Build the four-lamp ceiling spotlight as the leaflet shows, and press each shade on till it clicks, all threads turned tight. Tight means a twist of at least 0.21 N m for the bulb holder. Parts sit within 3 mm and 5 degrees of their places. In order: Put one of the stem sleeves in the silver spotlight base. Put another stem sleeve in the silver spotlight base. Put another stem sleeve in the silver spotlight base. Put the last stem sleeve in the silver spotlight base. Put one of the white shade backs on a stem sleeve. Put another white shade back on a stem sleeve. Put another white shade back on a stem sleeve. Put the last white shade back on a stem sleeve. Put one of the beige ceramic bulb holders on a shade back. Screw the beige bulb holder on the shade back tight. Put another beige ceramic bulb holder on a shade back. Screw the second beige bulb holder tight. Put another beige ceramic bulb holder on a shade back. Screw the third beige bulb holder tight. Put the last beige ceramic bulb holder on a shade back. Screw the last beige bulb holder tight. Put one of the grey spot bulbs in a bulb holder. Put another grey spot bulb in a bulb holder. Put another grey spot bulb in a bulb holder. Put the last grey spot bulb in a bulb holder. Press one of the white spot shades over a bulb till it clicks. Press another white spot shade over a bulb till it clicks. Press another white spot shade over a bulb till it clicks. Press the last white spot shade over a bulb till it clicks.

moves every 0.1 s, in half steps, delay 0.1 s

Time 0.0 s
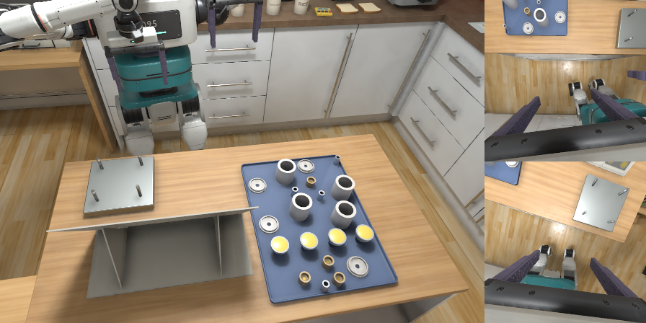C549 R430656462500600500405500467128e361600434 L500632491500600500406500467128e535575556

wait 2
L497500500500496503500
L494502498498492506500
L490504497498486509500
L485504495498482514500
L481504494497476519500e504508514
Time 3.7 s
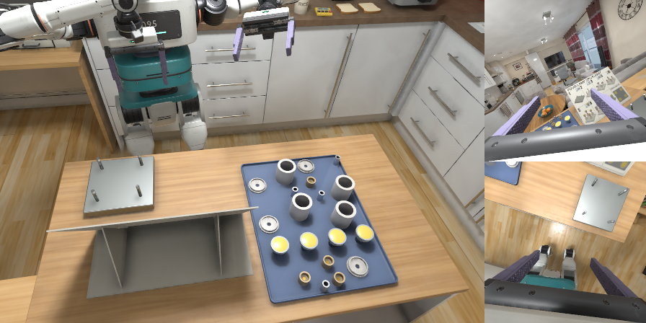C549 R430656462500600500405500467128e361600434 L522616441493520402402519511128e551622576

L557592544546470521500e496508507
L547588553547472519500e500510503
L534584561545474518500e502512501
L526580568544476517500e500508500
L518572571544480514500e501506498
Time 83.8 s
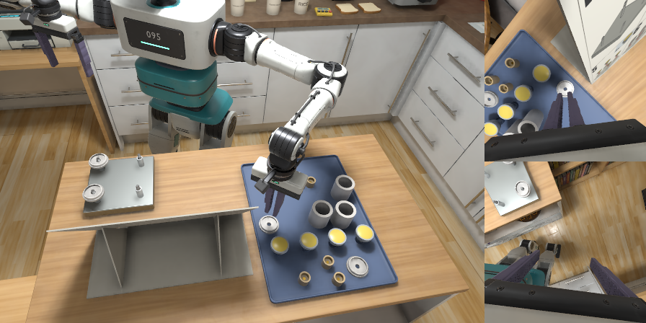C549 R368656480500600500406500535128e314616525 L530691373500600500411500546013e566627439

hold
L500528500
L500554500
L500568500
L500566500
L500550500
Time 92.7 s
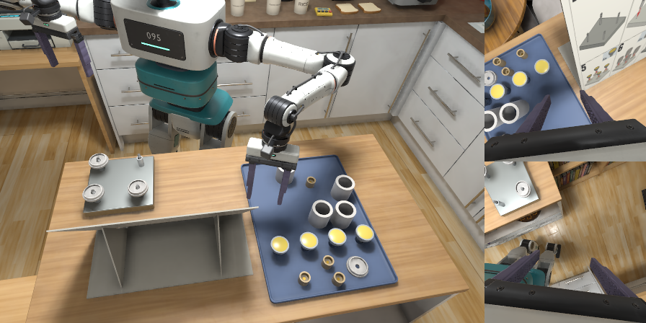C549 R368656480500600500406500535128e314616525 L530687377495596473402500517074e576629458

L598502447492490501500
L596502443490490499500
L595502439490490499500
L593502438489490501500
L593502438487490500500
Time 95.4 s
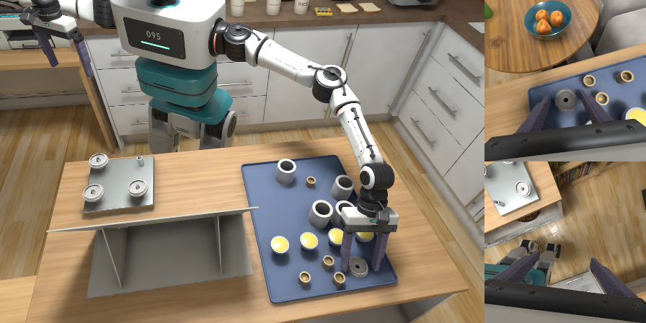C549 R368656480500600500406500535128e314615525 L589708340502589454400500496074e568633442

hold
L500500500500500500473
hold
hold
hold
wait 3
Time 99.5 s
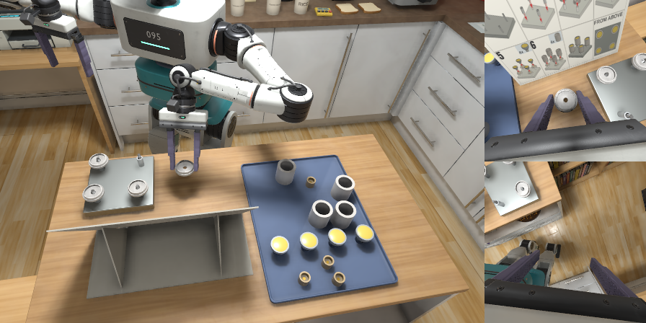C549 R368656480500600500406500535128e314615525 L461686406499589454400501504057e529630412

L401498541e377454471
L402500543e380444483
L408500539502504501500e386454497
L417504534e401480505
L438506526
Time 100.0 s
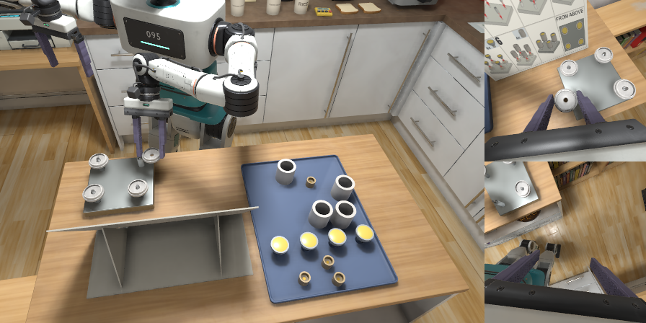C549 R368656480500600500406500535128e314615525 L435686417498589454400501506057e497619409

L459508517500502503500
L481506507
L494502500
hold
L500500500
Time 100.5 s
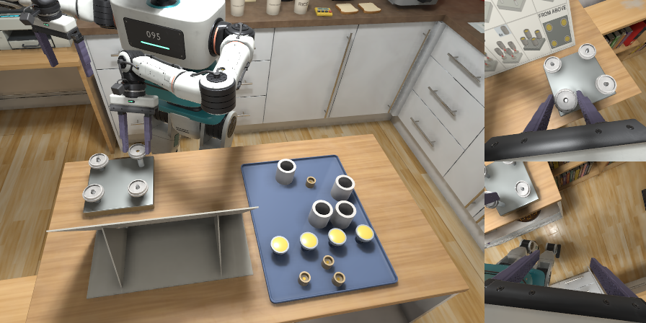C549 R368656480500600500406500535128e314615525 L427687420497589454400500507057e492620409

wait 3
L500506500
L500512500
L500512500
L500510500
L500514500
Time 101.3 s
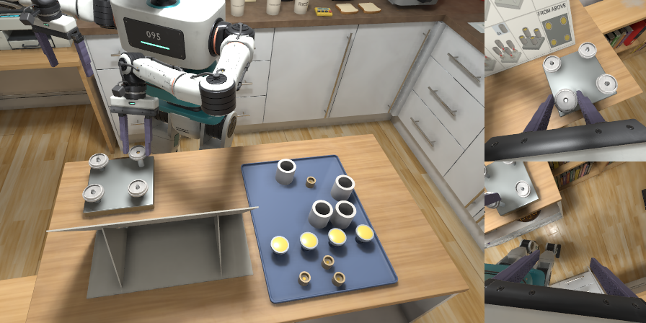C549 R368656480500600500406500535128e314615525 L427689420497589454400500507057e491621409

L500518500
L500518500
L500514500
L500510500
L500506500
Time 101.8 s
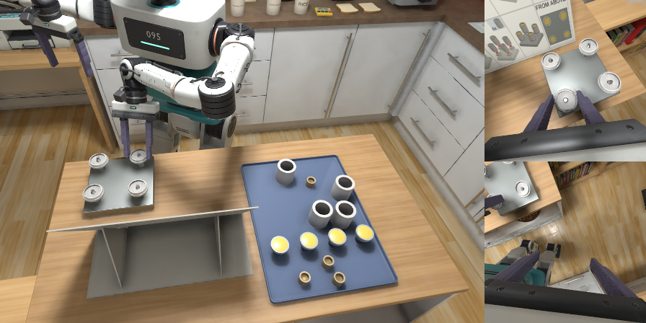C549 R368656480500600500406500535128e314615525 L427693420497589454400500507057e491624409

hold
hold
L500502500498500499517
hold
hold
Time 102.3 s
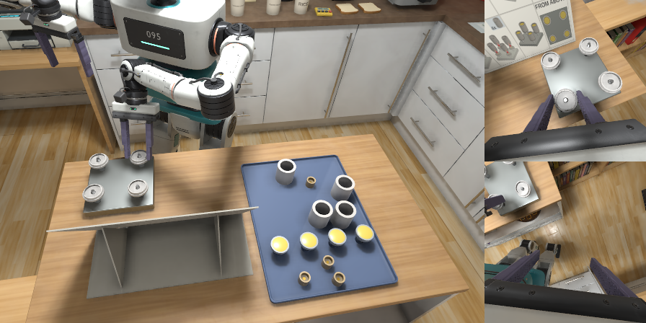C549 R368656480500600500406500535128e314615525 L427694420497588453400500507057e490624409

L500502500
hold
hold
hold
hold
L500488500
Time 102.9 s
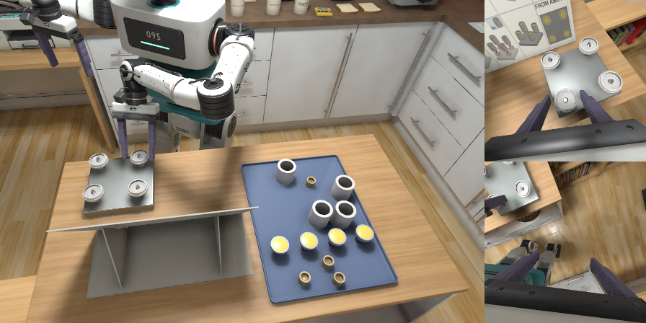C549 R368656480500600500406500535128e314615525 L427694420497589454400500507074e490624409

L503470500
L513450498
L532434493503500500500e543454500
L559440487506498500471e572446502
L585464484508498499500
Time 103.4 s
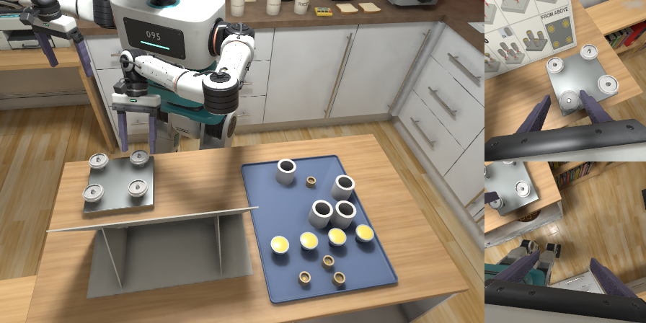C549 R368656480500600500406500535128e314615525 L432682419497589455400500507074e500615409

L601488481511498499500
L608504479511498499500
L609510481510498498500
L608510479510498498500
L608508479513498498500e628516563
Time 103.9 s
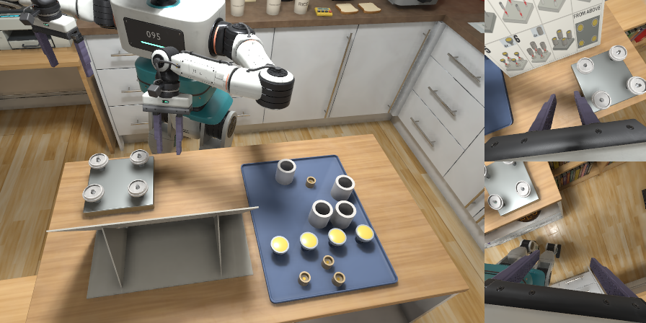C549 R368656480500600500406500535128e314615525 L460681414498593463400499505045e537619416

L609510483513498498500e623514577
L610510486510498498500
L608508488510498498500
L610508489511498499500
L610508492511498499500
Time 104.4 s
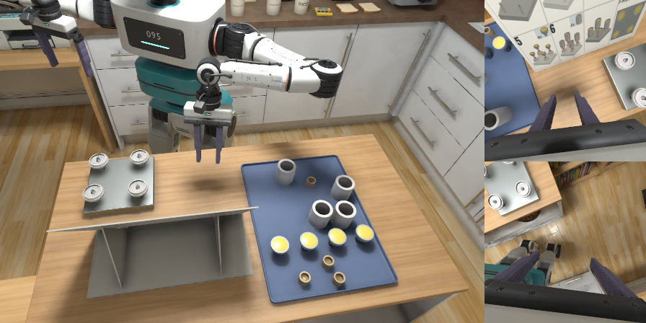C549 R368656480500600500406500535128e314615525 L490683409498596474400500504045e567624441

L610510495510498498500
L610510497511498496500
L611510500511498496500
L609508502511498499500
L610508505511498499500e517518578
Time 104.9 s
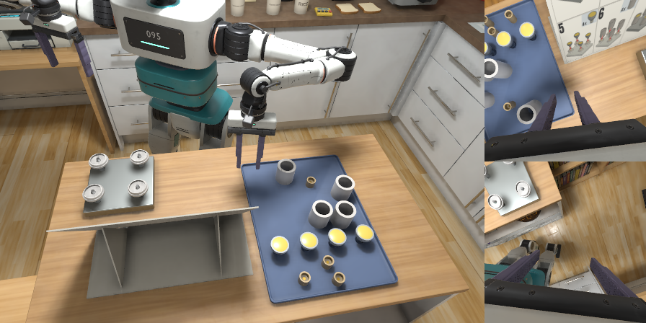C549 R368656480500600500406500535128e314615525 L520686408499599484400500503045e579629467

L608508509510498498500e509518563
L608508509510498498500e505514555
L610508510511498496500
L607510510513498498500
L600512510511498499500
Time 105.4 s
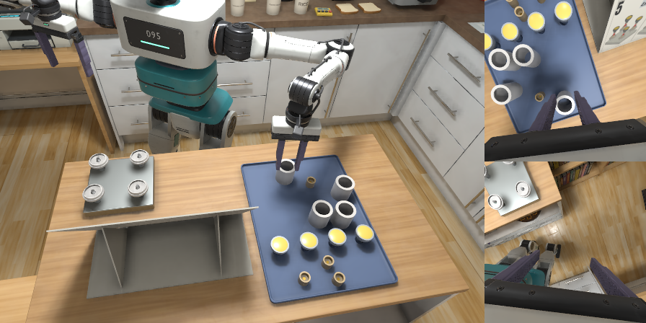C549 R368656480500600500406500535128e314615525 L549688410499600494400499501045e581632482

L581512507507498498500
L557514504505500497500
L531512501
L513506500
L503502500
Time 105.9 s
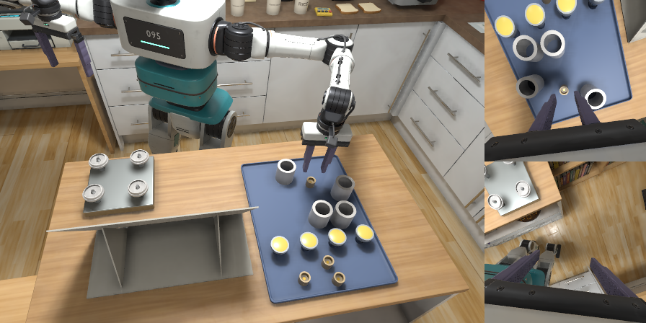C549 R368656480500600500406500535128e314615525 L566691411500600500400500501045e581631485

hold
hold
hold
L500518500e500508503
L500536500
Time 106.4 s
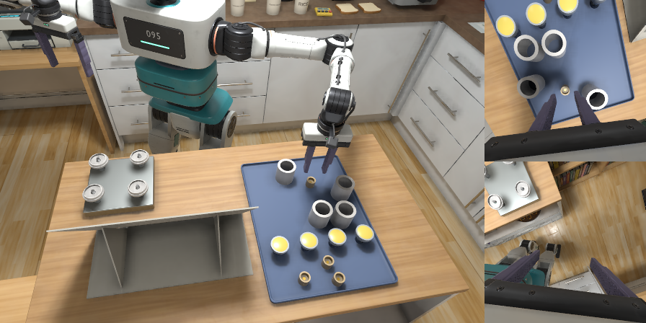C549 R368656480500600500406500535128e314615525 L566692411500600500400500501045e581632485

L500552500
L498558499
L500552500
L500536500
L500518500
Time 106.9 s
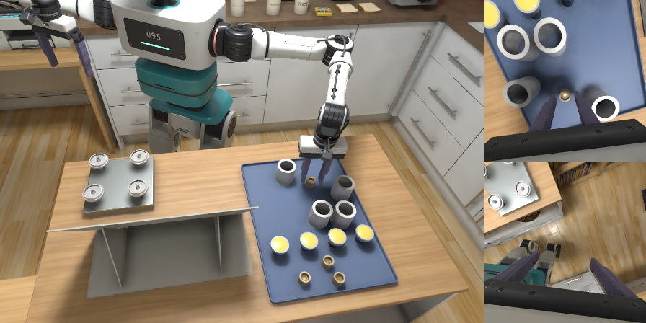C549 R368656480500600500406500535128e314615525 L566705411500600500400500501045e581631484

hold
L500500500
L500500500500500500473
hold
hold
hold
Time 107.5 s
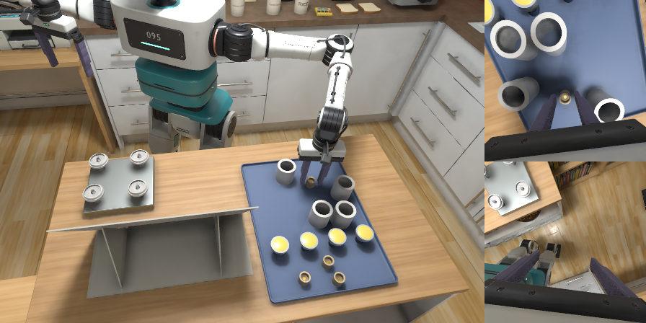C549 R368656480500600500406500535128e314615525 L566707411500600500400500501044e581631484

hold
hold
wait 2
L500480500
L498458499e499508502
L490436499
